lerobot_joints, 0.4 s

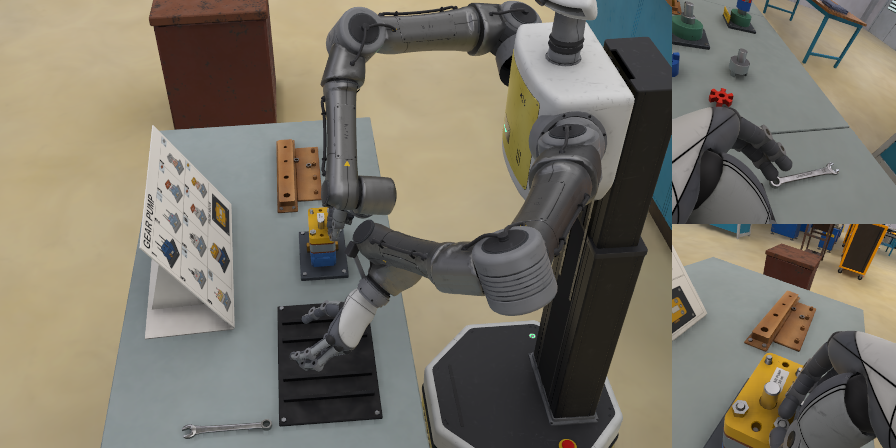R joints 107 8 -110 84 -88 91 8, 529 40 112, 34 -1 -94, 3 -100 2, 1, tips 17 38 123, 18 64 124, 7 47 80, -11 43 72. L joints 81 83 -100 127 -153 72 7, 596 383 157, 76 -27 -59, -18 -96 21, 68, tips 12 -9 134, 26 -93 135, 7 -93 135, -11 -44 71. Torso joints 765. Base. Camera 555 1336 1279, -2 -75 -66, -100 6 -3
{"right_j1.pos": 107.2, "right_j2.pos": 7.8, "right_j3.pos": -109.9, "right_j4.pos": 83.9, "right_j5.pos": -87.7, "right_j6.pos": 91.3, "right_j7.pos": 7.6, "right_grip.pos": 1, "right_thumb_x.pos": 17.5, "right_thumb_y.pos": 37.7, "right_thumb_z.pos": 122.8, "right_index_x.pos": 18.5, "right_index_y.pos": 64.0, "right_index_z.pos": 124.5, "right_middle_x.pos": 7.1, "right_middle_y.pos": 46.5, "right_middle_z.pos": 80.2, "right_ring_x.pos": -10.7, "right_ring_y.pos": 43.4, "right_ring_z.pos": 71.5, "left_j1.pos": 80.9, "left_j2.pos": 82.6, "left_j3.pos": -99.7, "left_j4.pos": 126.7, "left_j5.pos": -153.4, "left_j6.pos": 72.0, "left_j7.pos": 7.5, "left_grip.pos": 65, "left_thumb_x.pos": 11.7, "left_thumb_y.pos": -8.7, "left_thumb_z.pos": 133.9, "left_index_x.pos": 25.8, "left_index_y.pos": -92.5, "left_index_z.pos": 135.5, "left_middle_x.pos": 7.3, "left_middle_y.pos": -92.6, "left_middle_z.pos": 135.1, "left_ring_x.pos": -10.7, "left_ring_y.pos": -43.6, "left_ring_z.pos": 71.2, "t1.pos": 765.4, "forward.pos": 0.0, "left.pos": 0.0, "turn_left.pos": 0.0}

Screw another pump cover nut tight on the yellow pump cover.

{"right_j1.pos": 106.3, "right_j2.pos": 6.8, "right_j3.pos": -109.8, "right_j4.pos": 80.1, "right_j5.pos": -84.6, "right_j6.pos": 93.5, "right_j7.pos": 9.5, "right_grip.pos": 0, "right_thumb_x.pos": 18.1, "right_thumb_y.pos": 44.8, "right_thumb_z.pos": 120.1, "right_index_x.pos": 19.5, "right_index_y.pos": 57.1, "right_index_z.pos": 121.0, "right_middle_x.pos": 7.2, "right_middle_y.pos": 46.5, "right_middle_z.pos": 77.7, "right_ring_x.pos": -10.7, "right_ring_y.pos": 43.4, "right_ring_z.pos": 69.0, "left_j1.pos": 80.9, "left_j2.pos": 82.5, "left_j3.pos": -99.8, "left_j4.pos": 126.4, "left_j5.pos": -153.4, "left_j6.pos": 71.8, "left_j7.pos": 7.4, "left_grip.pos": 66, "left_thumb_x.pos": 11.5, "left_thumb_y.pos": -8.2, "left_thumb_z.pos": 133.8, "left_index_x.pos": 25.7, "left_index_y.pos": -92.6, "left_index_z.pos": 135.5, "left_middle_x.pos": 7.2, "left_middle_y.pos": -93.4, "left_middle_z.pos": 135.1, "left_ring_x.pos": -10.8, "left_ring_y.pos": -43.2, "left_ring_z.pos": 70.6, "t1.pos": 765.3, "forward.pos": 0.0, "left.pos": 0.1, "turn_left.pos": 0.0}
